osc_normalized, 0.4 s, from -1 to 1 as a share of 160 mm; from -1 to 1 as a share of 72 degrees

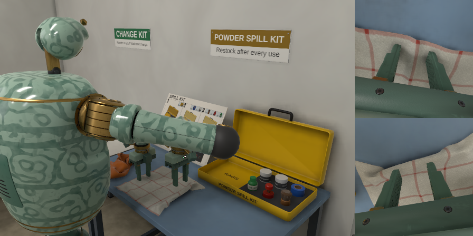R 354 -248 83, 0 0 -100, -99 13 0, 40. L 380 -21 13, 0 0 -100, 99 -12 0, 40. Base. Camera -406 -864 653, 73 60 -31, 63 -78 -2

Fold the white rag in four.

[0.044, 0.169, -0.284, 0.000, 0.000, 0.013, 0.27, -0.004, -0.002, -0.006, 0.000, 0.000, 0.000, 0.27, 0.000, 0.000, 0.000]
